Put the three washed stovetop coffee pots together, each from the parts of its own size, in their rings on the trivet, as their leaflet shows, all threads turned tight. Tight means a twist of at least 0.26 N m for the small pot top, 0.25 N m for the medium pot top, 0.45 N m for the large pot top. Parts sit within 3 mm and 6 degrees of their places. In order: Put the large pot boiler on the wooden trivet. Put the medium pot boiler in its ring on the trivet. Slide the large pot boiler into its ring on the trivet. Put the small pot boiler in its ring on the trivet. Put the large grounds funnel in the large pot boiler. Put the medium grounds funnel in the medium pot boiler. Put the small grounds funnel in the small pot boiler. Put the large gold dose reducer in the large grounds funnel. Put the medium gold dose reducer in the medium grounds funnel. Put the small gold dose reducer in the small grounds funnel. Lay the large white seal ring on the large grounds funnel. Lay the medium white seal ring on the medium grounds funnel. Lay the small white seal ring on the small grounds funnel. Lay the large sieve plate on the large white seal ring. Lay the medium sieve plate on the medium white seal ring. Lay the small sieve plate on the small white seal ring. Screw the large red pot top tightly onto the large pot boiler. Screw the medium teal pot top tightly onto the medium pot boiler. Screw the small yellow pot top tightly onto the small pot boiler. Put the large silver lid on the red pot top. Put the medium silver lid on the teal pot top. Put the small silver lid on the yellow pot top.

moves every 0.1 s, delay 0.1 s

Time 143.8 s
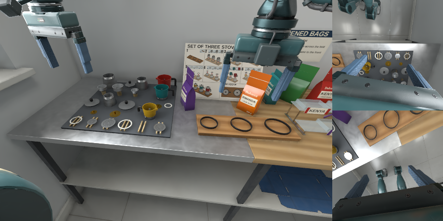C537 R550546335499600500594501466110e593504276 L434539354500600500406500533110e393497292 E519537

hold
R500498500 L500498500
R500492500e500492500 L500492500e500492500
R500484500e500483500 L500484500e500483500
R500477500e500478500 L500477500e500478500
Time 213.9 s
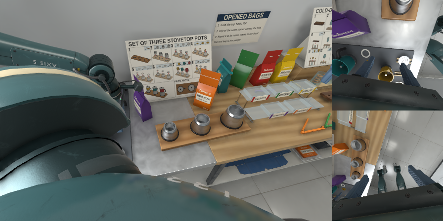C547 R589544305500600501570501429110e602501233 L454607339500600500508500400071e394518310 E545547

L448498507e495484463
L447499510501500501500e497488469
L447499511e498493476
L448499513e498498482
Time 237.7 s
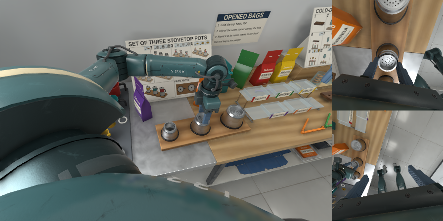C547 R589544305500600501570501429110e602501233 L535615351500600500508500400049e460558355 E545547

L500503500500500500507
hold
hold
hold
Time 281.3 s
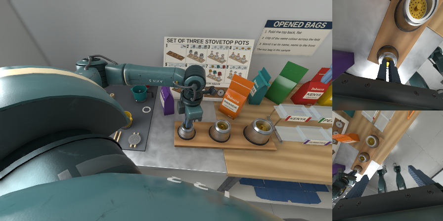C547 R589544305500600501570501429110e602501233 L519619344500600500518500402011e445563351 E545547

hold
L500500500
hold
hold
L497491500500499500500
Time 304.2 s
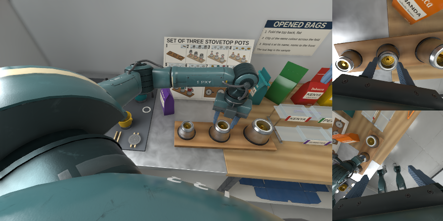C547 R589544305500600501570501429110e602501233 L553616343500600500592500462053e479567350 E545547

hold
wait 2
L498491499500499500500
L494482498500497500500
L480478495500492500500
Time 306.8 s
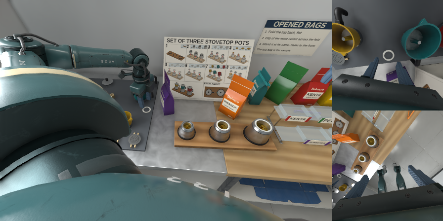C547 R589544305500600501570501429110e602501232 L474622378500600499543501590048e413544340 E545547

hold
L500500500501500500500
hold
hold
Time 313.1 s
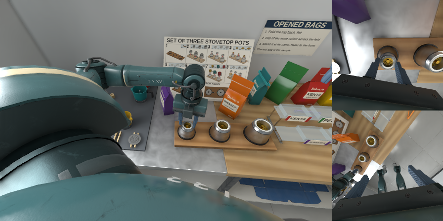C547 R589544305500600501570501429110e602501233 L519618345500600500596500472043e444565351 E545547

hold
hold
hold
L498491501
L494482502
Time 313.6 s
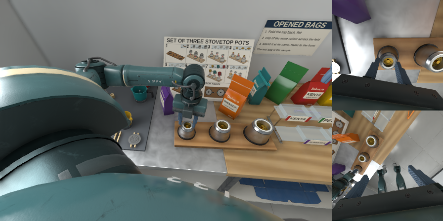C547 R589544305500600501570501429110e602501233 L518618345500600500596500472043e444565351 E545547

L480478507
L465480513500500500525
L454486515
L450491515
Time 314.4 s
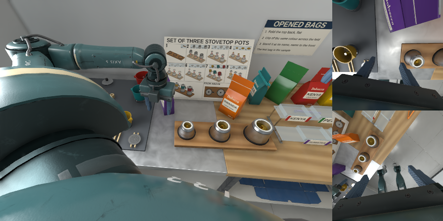C547 R589544305500600501570501429110e602501233 L485607354500600500596499472068e410539337 E545547

L446502503
L447503501
L447504498501500500500e479465462
L446505496
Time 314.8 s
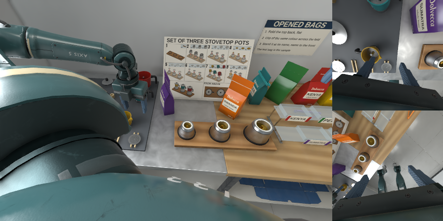C547 R589544305500600501570501429110e602501233 L462608354500600500596500472068e399522322 E545547

L447506493
L447507491
L448508488500500501500
L448509486
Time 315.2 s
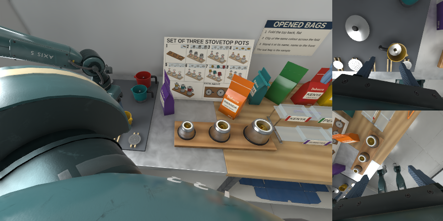C547 R589544305500600501570501429110e602501233 L443610352500600500596500472068e396513310 E545547

L449511484e496488473
L452513483e495493475
L458514483e496497481
L465514485
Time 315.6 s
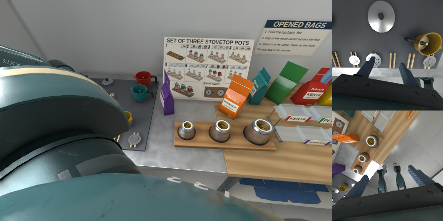C547 R589544305500600501570501429110e602501233 L419616344500600500596500472068e393507297 E545547

L477513490
L487512494
L495508497
hold
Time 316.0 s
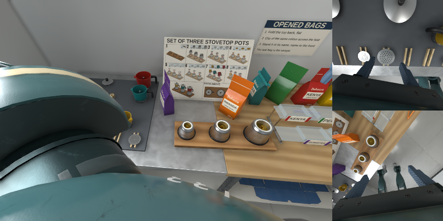C547 R589544305500600501570501429110e602501233 L410621340500600500596500472068e393508295 E545547

hold
hold
L499508500
L498517499
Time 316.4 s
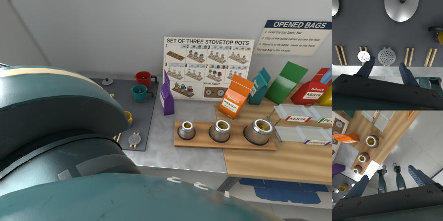C547 R589544305500600501570501429110e602501233 L410621340500600500596500472068e393508296 E545547

L498520500
L499518500
L500514500
L500509500
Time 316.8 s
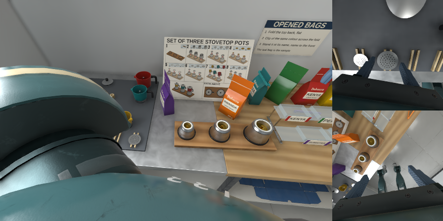C547 R589544305500600501570501429110e602501233 L409630340500600500596500472068e393512301 E545547

L500504500
L500502500
hold
L500500500
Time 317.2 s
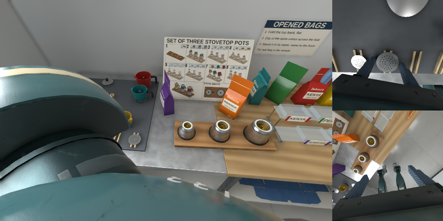C547 R589544305500600501570501429110e602501233 L409631340500600500596500472068e393513303 E545547

L500499500500500500495
hold
L500500500
L500500500500500500495
hold
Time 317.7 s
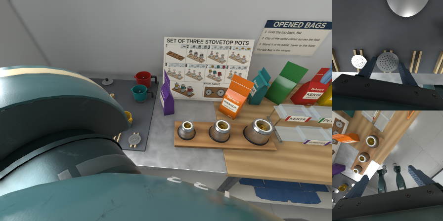C547 R589544305500600501570501429110e602501233 L409631340500600500596500472059e393513303 E545547

L500500500500500500495
hold
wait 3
L503491501e499497493
L508481502500501500500e499493488
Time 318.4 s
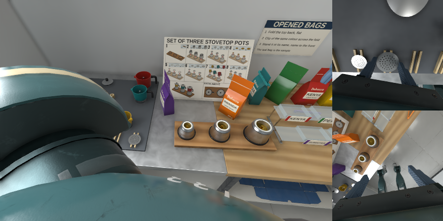C547 R589544305500600501570501429110e602501232 L410630340500600500596500472059e393512302 E545547

L521475505e501491492
L534474508500502500500e503493499
L544477511e504498508
L549480511500502500500e504505515
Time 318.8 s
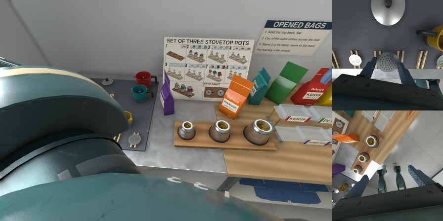C547 R589544305500600501570501429110e602501233 L420620342500600500595500470059e393510300 E545547

L551484511500503500500
L553487510500503499500
L554489509499503499500
L554489508
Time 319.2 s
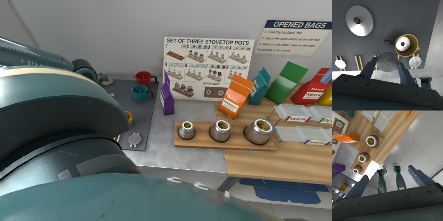C547 R589544305500600501570501429110e602501233 L442614347499600500594501466059e395513308 E545547

L553490508500502500500
L554491507500503500500
L554493506500503499500
L554493505500503499500
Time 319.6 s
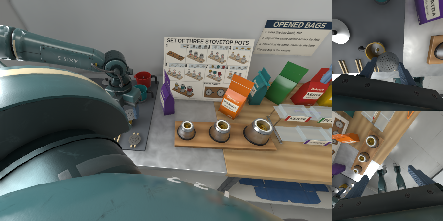C547 R589544305500600501570501429110e602501233 L468610351499600500593500462059e402528327 E545547

L555494504500503500500
L554494503500503500500
L555495502
L555495501500502500500e547535529
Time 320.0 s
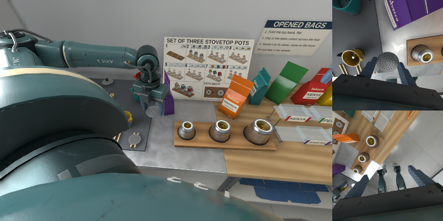C547 R589544305500600501570501429110e602501233 L488607352499600500591500459059e412542339 E545547

L555496500500503500500
L555496500501503499500
L554496498500503499500
L554496497500503500500
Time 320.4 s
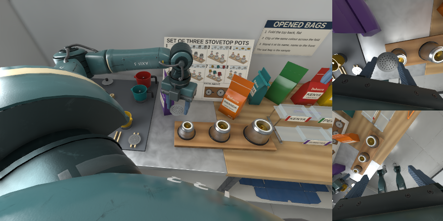C547 R589544305500600501570501429110e602501233 L512606352500600500590500455059e434556350 E545547

L555497496500503500500
L555498496501503500500
L554499494501503499500
L554499493500503499500
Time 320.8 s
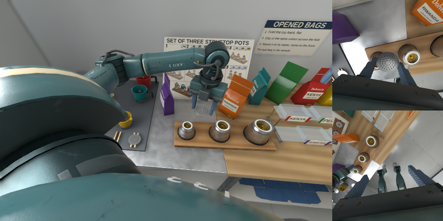C547 R589544305500600501570501429110e602501233 L535605351499600500587501452059e459562354 E545547

L554499493
L554500493501502499500
L554501491501503499500
L554501490500503499500
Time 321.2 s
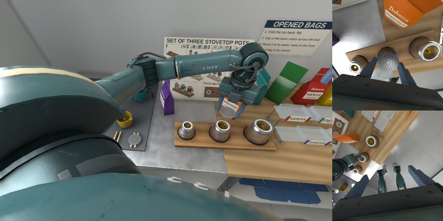C547 R589544305500600501570501429110e602501233 L558605348499600500586501448059e482562351 E545547

L553503489500503500500
L552505489501503500500
L547506490501502499500
L539508491
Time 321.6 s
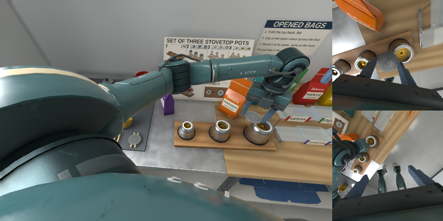C547 R589544305500600501570501429110e602501233 L583606342499600500583501445059e509558338 E545547

L526510494500501499500
L514511498
L506508500
hold
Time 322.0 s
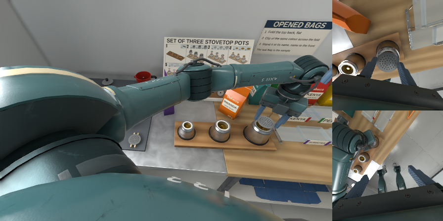C547 R589544305500600501570501429110e602501233 L591610340499600500583501444059e516557332 E545547

L500500500
hold
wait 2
L500505500
L501509500
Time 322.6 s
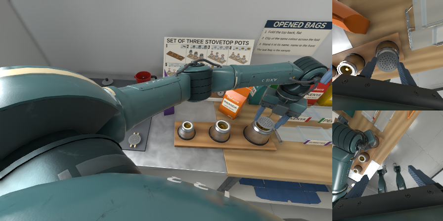C547 R589544305500600501570501429110e602501233 L591611340499600500583500444059e517557332 E545547

L501510500
L500507500
hold
L500501500501500499510
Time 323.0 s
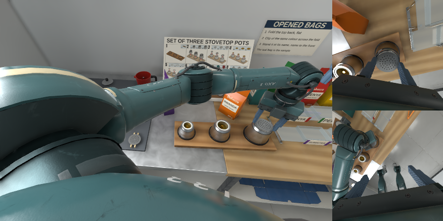C547 R589544305500600501570501429110e602501233 L591614340499600500583500444059e517558331 E545547

L500500500500500499504
L500500500500500500500
L500500501
L499500501
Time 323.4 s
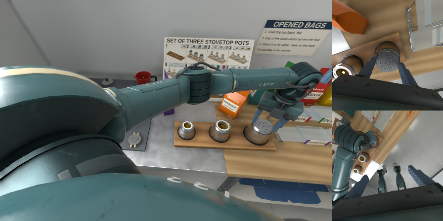C547 R589544305500600501570501429110e602501233 L591614340500600500583500444063e516559332 E545547

L498500501
L498500501
hold
hold
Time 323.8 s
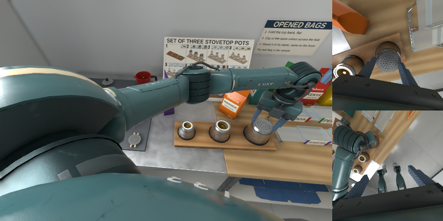C547 R589544305500600501570501429110e602501233 L590614341500600500583500444063e516559332 E545547

hold
L496493500
L489486499
L474485499500498500500
L460489498499496500500
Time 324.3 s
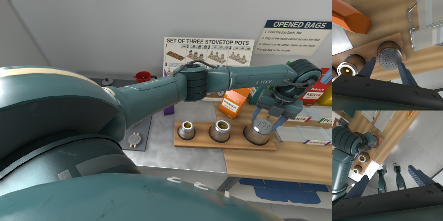C547 R589544305500600501570501429110e602501233 L587610341500600500583500444063e510559338 E545547

L451493498499495500500
L447496498500496500495
L445499497500496501500
L446500497499495501500
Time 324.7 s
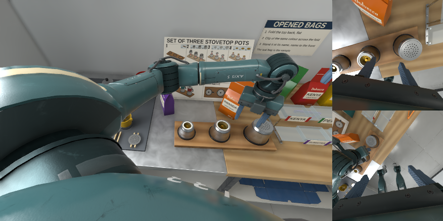C547 R589544305500600501570501429110e602501233 L569607340501600501586500449059e495562346 E545547

L446501497499495501500
L446502498499495501500
L446503498499496501500
L446504497499496501500
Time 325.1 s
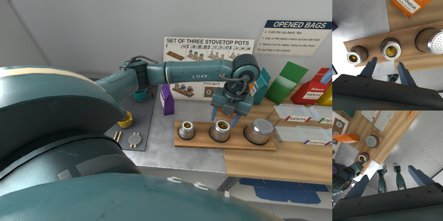C547 R589544305500600501570501429110e602501233 L546607339501600501589500455058e473565352 E545547

L446504497499495501500
L446505498499495500500
L446506498500495500500
L446506498500496501500
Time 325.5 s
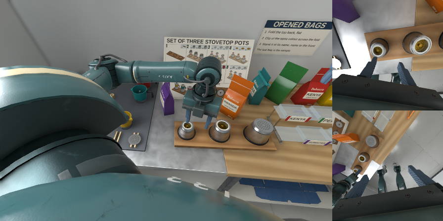C547 R589544305500600501570501429110e602501233 L523609338500600500592500461058e450563352 E545547

L447506498499496501500
L447507498499495500500
L447508498500495500500
L447509498500496501500
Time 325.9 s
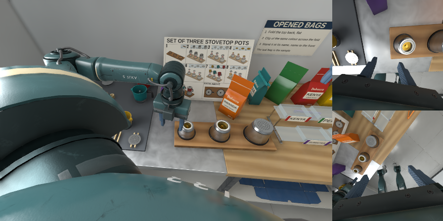C547 R589544305500600501570501429110e602501233 L500612337500600500595500467058e426554346 E545547

L447510498500496501500
L448511498500496500500
L455512498500496500500
L464513499500497500500
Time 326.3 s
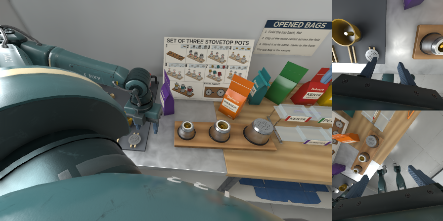C547 R589544305500600501570501429110e602501233 L477616336500600500596500473058e407535334 E545547

L475513500
L485512500500499500500
L493507500
hold
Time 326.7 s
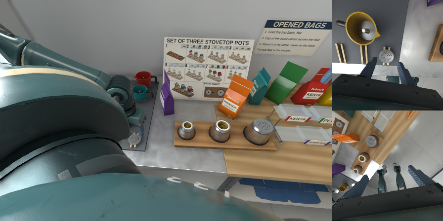C547 R589544305500600501570501429110e602501233 L466622335500600500597500477058e403526328 E545547

hold
hold
L501509500
L501518500
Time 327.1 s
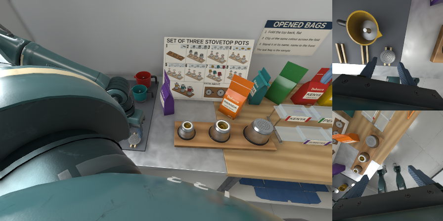C547 R589544305500600501570501429110e602501233 L465623335500600501597500477058e403527329 E545547

L501520500499500501500
L500517501
L500514500
L500510500
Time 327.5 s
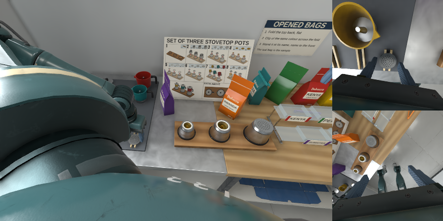C547 R589544305500600501570501429110e602501233 L466631335499600500597501476058e405532332 E545547

hold
L500501500
hold
L500500500500500500495
hold
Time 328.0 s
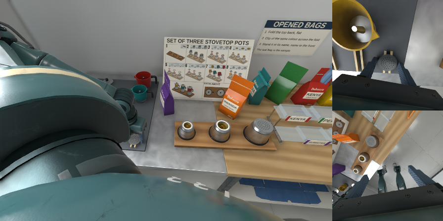C547 R589544305500600501570501429110e602501233 L466632335499600500597501477058e405532332 E545547

L500500500500500500495
hold
L500500500500500500495
hold
